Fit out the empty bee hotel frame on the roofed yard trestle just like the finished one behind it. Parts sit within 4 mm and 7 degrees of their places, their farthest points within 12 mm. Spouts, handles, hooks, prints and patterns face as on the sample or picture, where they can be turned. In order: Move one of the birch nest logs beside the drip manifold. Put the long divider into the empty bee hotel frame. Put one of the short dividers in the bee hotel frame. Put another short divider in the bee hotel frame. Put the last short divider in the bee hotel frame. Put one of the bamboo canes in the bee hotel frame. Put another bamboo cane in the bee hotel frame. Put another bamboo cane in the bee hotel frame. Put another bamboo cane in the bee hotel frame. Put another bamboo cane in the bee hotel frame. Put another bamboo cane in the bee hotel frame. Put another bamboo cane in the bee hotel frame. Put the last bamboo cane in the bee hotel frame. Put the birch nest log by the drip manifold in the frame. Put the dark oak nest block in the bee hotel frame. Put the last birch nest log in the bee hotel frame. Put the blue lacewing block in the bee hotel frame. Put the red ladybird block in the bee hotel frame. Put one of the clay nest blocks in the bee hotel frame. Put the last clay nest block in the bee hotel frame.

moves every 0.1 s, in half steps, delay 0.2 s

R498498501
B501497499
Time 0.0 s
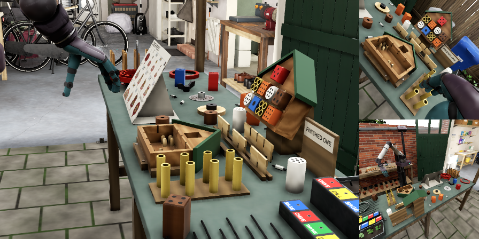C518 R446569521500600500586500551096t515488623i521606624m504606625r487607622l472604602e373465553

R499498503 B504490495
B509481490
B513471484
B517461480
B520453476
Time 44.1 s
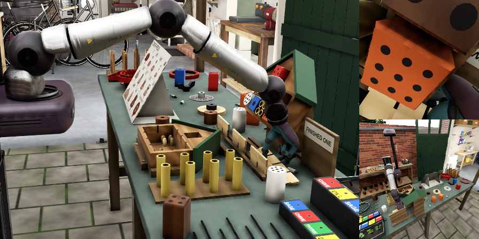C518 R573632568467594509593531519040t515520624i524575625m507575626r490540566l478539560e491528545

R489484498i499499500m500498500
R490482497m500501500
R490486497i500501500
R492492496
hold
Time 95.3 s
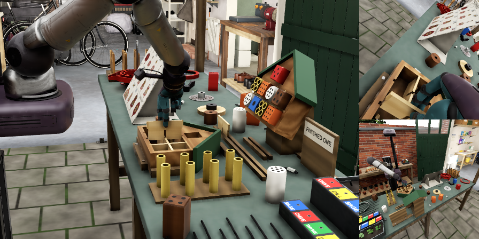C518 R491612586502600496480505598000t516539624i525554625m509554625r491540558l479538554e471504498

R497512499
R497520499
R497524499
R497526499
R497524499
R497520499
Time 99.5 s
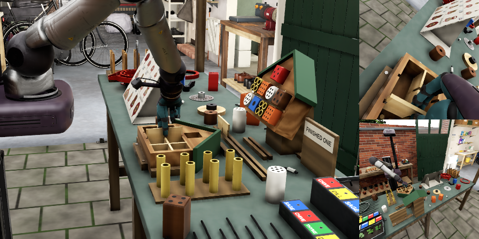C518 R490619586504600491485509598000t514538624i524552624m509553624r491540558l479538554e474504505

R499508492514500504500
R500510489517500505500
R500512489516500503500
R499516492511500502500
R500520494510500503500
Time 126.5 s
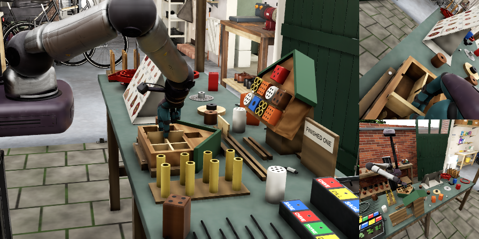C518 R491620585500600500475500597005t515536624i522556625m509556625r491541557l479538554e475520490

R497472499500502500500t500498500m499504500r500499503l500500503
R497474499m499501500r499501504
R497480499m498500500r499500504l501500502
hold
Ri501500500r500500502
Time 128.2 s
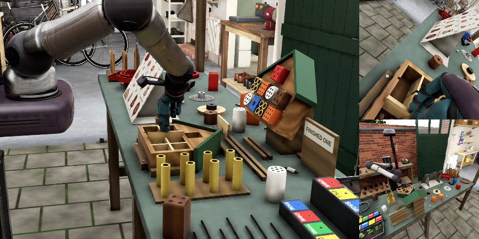C518 R491615585500600500476500597000t515540624i524552625m506551625r490540566l479539559e474517489

R499528498t503525488i497488495m499488494l501500497
R497526499t503524488i497488495r500500497
R497522499t503524488m500490494r500500497l501501497
Rt502517492i497490495m502495497
Rt501511495i497493497m501499499r500500497l500500498
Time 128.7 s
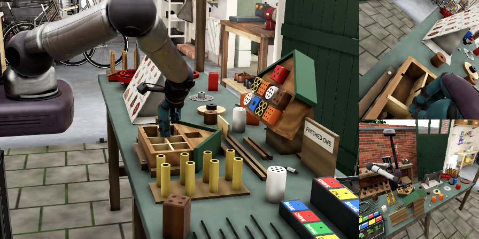C518 R491620585500600500476500597000t515547622i524551625m503545622r490540563l479539557e475520490

Rt500506498i497495498m500501501r500501498l500501498
Rt499502500i498497499m500503502l500501499
Rr500501501l500500501
hold
R497508499t499497500i499499499m500505501r500500502l501499502
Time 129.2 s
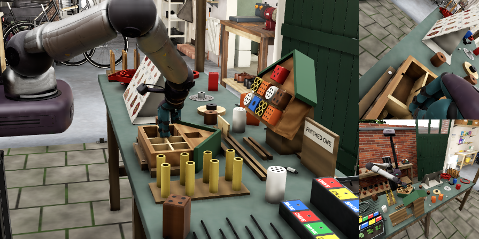C518 R491620585500600500476500597000t516547623i524553626m506545623r490541560l479541554e476520490

R497502499t499489501i500505500m501512502r500500503l500499504
R497494499t499484502i501509500m501516502r500500504l500499504
R496482499t498483503i501509500m501516503l500499504
R497470499t498485503i499505500m500510502r500500502l500500502
R499462503500502500500t499494501r500500502
R512450515502514499500t500499500
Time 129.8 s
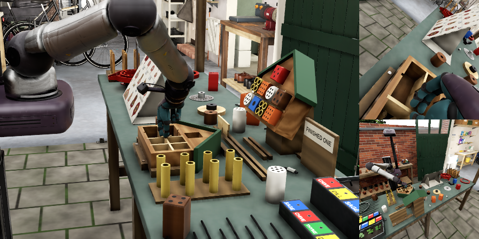C518 R491620585500600500476500597011t516535624i525561626m507560625r490541564l478539559e475519490

R523444530503528501500
R541456551504548501500
R556476567507562502500
R563494577507572502500
R566500579507574502500
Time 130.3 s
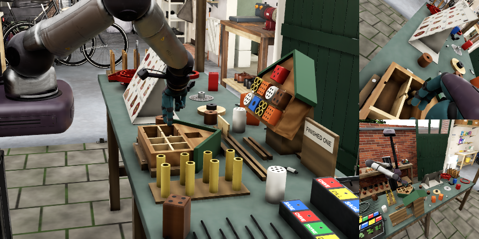C518 R495610589499600501491499600018t515530625i523563626m506563626r490541566l478539560e473511493

R566500580506576500500
R566500580508576499500
R566498579508574499500
R565498577508572499500
R564498573506570500500
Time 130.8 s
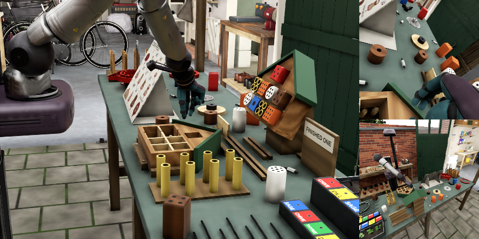C518 R509610607499600506545495589018t515530625i523563626m506563626r490541566l478539560e474495524

R561498570506568498500
R560498568504566499500
R559500566504564499500
R563504565504560499500
R571512558504548499500
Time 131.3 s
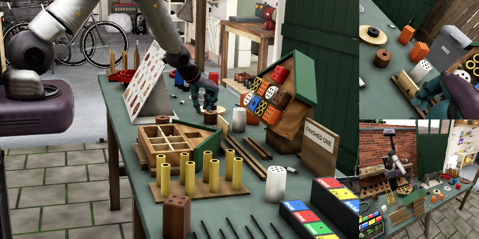C518 R523610623503599511584492554018t515530625i523563626m506563626r490541566l478539560e462489566

R572520549503532497500
R560524532501516497500
R539522516
R518512504
R506504498
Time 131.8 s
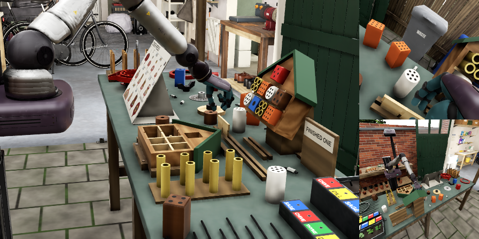C518 R538613636507599513597490524018t515530625i523563626m506563626r490541566l478539560e449504596

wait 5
R499498496
hold
R499498496
R499498496
hold
hold
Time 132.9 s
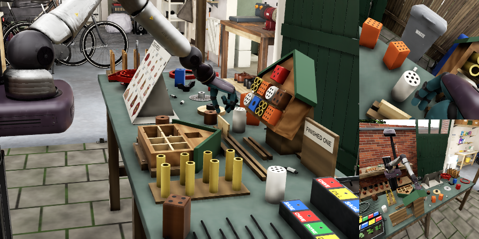C518 R541615637507599512597490523018t515530625i523563626m506563626r490541566l478539560e450507597

R499506498
R500516500
R503536503
R504552505
R504554505
R501544504
R501526502
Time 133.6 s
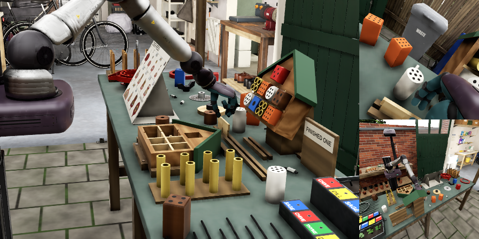C518 R542620637507599512597490523018t515530625i523563626m506563626r490541566l478539560e452511598

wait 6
R499496498
hold
hold
hold
Rt500506500i500494500m500494500
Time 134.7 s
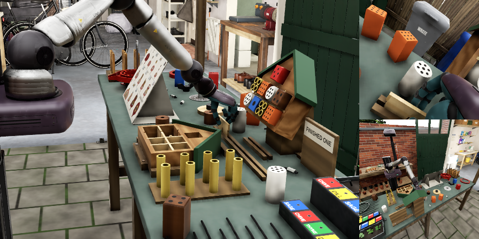C518 R542626638507599512597490523018t515530625i523563626m506563626r490541566l478539560e454515600

hold
Rt500506500i500493500m500494500
Rt500506500i500493500m500494500
Rt500505500i500493500m500494500
Rt500501499i500498499m500494499
Rt501510496i499494497m500497497r500500499l501500499
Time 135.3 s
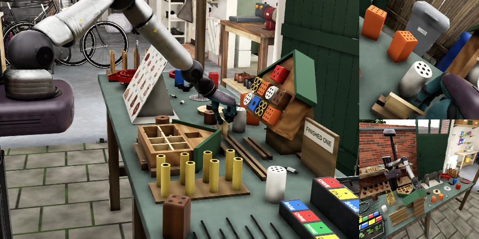C518 R542626638507599512597490523005t515536625i524556626m506556626r490541566l478539560e454515600

Rt502521491i498491495m499494495r500500497l501500497
Rt503530487i497487494m499490494
Rt503528488i496486494m499489494r500500497l501500497
Rr500500497l501500497
Rt503526488
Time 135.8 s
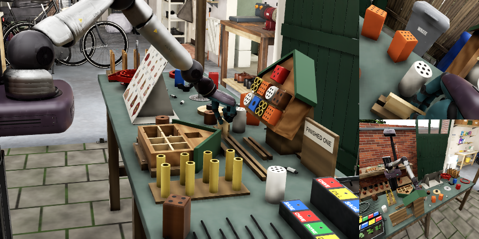C518 R542626638507599512597490523001t515538624i525554625m506554625r490541564l479539557e454515600

Ri496485494r500500497l500500498
Rr500500497l500500498
hold
Rr500501497l500501498
Rl501499501
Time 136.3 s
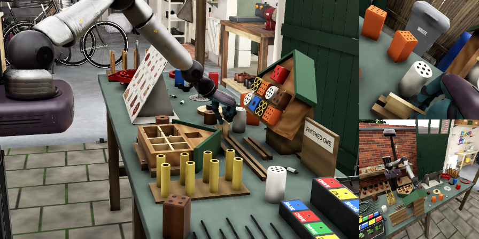C518 R542626638507599512597490523000t515539624i523554626m507554625r491540560l479539554e454515600

hold
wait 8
R499484498
R497468499
R490440497501500496500
R480420492503500490500
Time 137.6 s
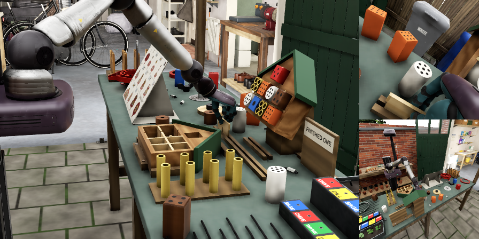C518 R542626638507599512597490523000t515539624i523554626m507554625r491541557l480538554e454515600

R460398489504498482500
R443394478505492477500
R432416463503474484500
R430446451500454494500
R439472447496440501500
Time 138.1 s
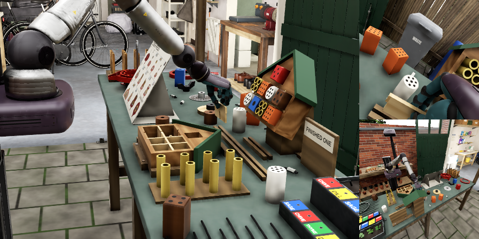C518 R537609637516598514595481524000t515539624i523554626m507554625r491541557l480538554e445501597

R443484452494436506500
R446492455493438509500
R448496455493438511500
R451496451493438511500
R450496448493436511500
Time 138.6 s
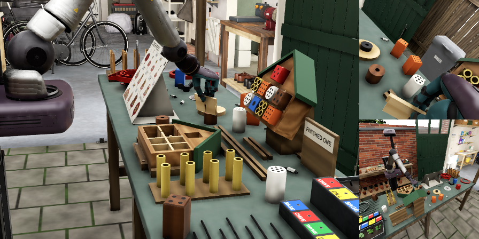C518 R523602627510598516578482560000t515539624i523554626m507554625r491541557l480538554e460486562

R448494444491432512500
R446494443491430512500
R447492440491426512500
R443494440492426513500
R441496440492424513500
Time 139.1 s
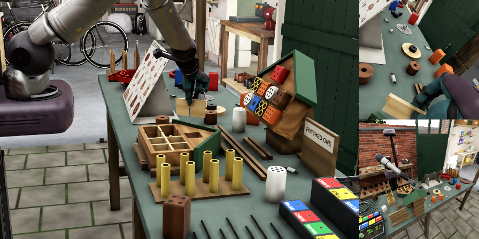C518 R510602616495599510541493591000t515539624i523554626m507554625r491541557l480538554e476499520

R438504443492430513500
R437514448491436512500
R446524460493454509500
R459528474
R476522487
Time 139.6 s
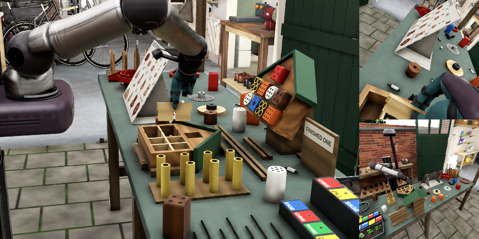C518 R497603603485599497488501599000t515539624i523554626m507554625r491541557l480538554e481519501

R488512496
hold
hold
hold
hold
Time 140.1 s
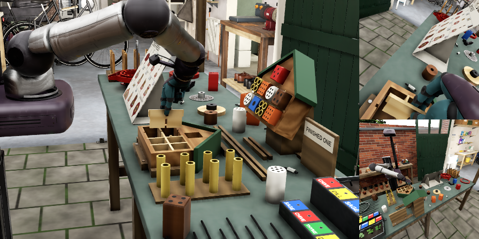C518 R491607600483598494477502597000t515539624i523554626m507554625r491541557l480538554e482522500

hold
hold
R497500499
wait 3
R493502498501500502500
R489506498501502502500
R484508497499504503500
R484508497499504503500
R487506498
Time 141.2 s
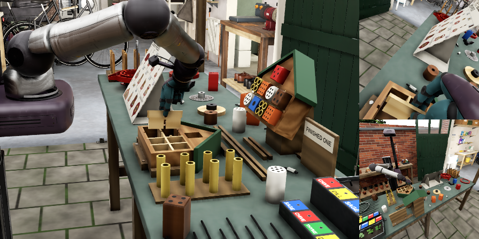C518 R490608600482598494478502598000t515539624i523554626m507554625r491541557l480538554e482522500

R491506499
R497506499
hold
R502502499
R502500499
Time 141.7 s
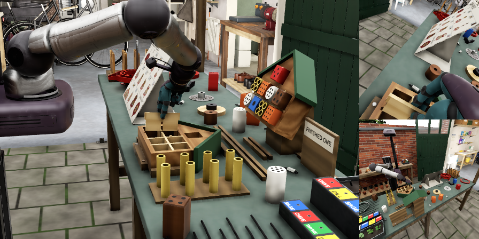C518 R488609600481598494479502598000t515539624i523554626m507554625r491541557l480538554e482522500

hold
R500500500501500497500
R497502499501500496500
R496504499502500493500
R495504498502498493500
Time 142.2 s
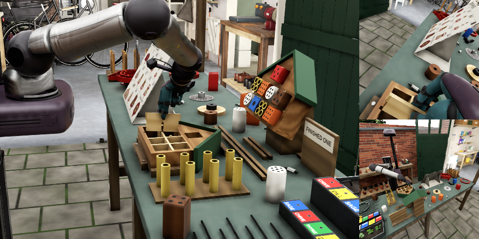C518 R489610600481598494479502598000t515539624i523554626m507554625r491541557l480538554e482523500

R495506498502498493500
R493508498502498493500
R493508498504500492500
R493506498502500493500
hold
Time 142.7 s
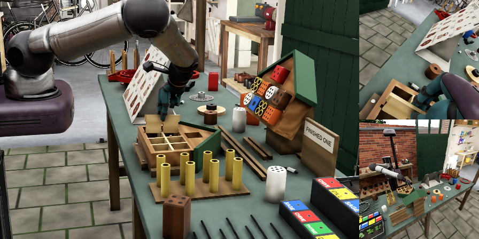C518 R488611600486599495478502598000t515539624i523554626m507554625r491541557l480538554e482522500

hold
hold
hold
R497506499
R497512499
R497520499
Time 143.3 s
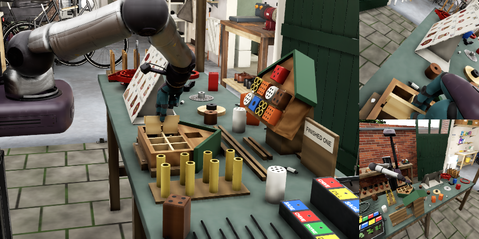C518 R488612600489599495479502598000t515539624i523554626m507554625r491541557l480538554e481521500

R499524498
R499524498
R497524499
R497520499
R497516499
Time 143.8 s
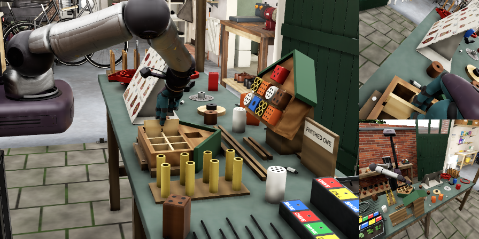C518 R488615599488599495479502598000t515539624i523554626m507554625r491541557l480538554e482523500

R498510501
R499506503
R498504505
R496502508
hold
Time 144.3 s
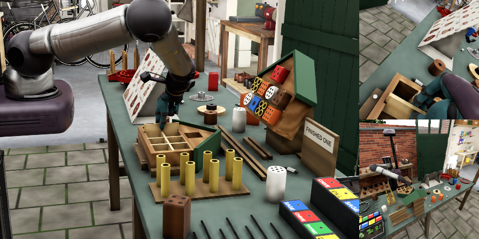C518 R488618600489599495479502598000t515539624i523554626m507554625r491541557l480538554e483524501

R498502505
R497504499507500502500
R500504494514500504500
R501506491517500505500
R501506491516500503500
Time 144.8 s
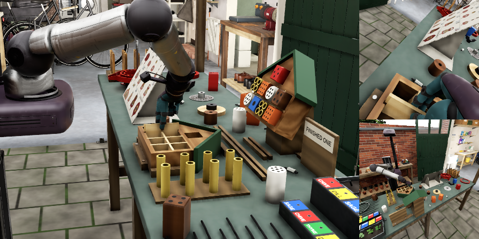C518 R487618600488599496479502598000t515538624i523553626m507554625r491541557l480538554e483524501

R500510494511500502500
R499512496509500501500
R499512498
Rl500499501
Rt502519492
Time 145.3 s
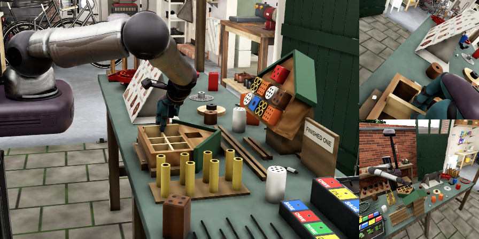C518 R488620599486599506479491597000t515539624i523553626m507554625r491541557l480538554e482533494

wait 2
R499506498t501510497i498493497m499494497
R499504498t500501500i500501500m500500501
R499498498t500498500i500502500m500502500
R497492499t500496500i500504500m500504500
R496484499497498492500t500493500i500508499m500506499r500499502l500500501
R494474500493498486500t500494500i500506499r500499504
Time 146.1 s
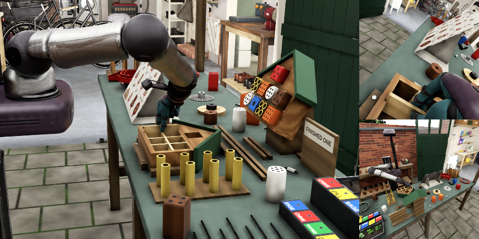C518 R488620599486599507479490597003t515538624i523556626m507556626r491541557l479537555e482533493

R492470501490496478500t500498500m500503500l500501504
R494472502490498478500i501500500r499500506
R494482500492498484500
hold
Rr500500502l500501501
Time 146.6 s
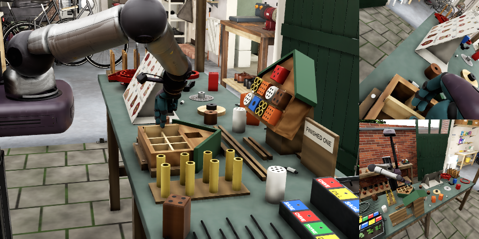C518 R488615599496600502476498597015t515532624i523562625m507562625r491540562l479538558e480522497

hold
hold
R498496501t500503500i500495500m500495500
hold
R500498500t500503500i500495500m500495500
R499504498t500503500i500495500m500495500
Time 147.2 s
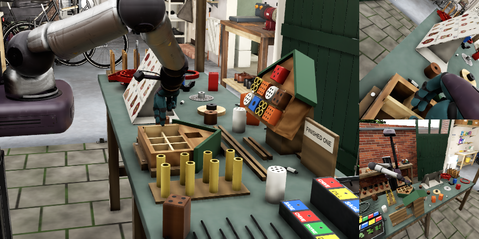C518 R487614599500600500476500597013t515533624i524561625m507561625r490540566l478539560e480518498

R499510498t500503500i500495500m500495500
R497516499t500503501i500494500m500495500
R497520499t500503501
R497524499t500504500
R497526499t500503499i499498499m500499500
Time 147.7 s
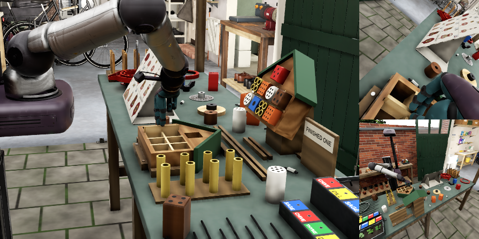C518 R488615599500600500476500597000t515538624i524553626m507552625r490540566l478539560e480519499

R499528498t501512496i498495498m499496499r500500499l501500499
R499526498t502520492i497491496m499492496r500500497l501500497
R499522496t503527487i496488494m499489494
R499518496t503525488r500500497l501500497
Rr500500497l501500497
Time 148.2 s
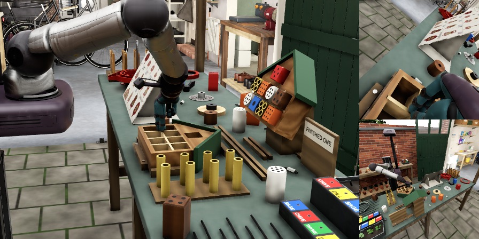C518 R487620599500600500476500597000t515542624i524549625m506549624r490540565l479539558e482522500

Rt504521490
Ri499486494r500500497l500500498
Rr500501497l500500498
Rt503520490i497487494r500500498
R494508496t501503498i496497498m502504501r500500501l500500501
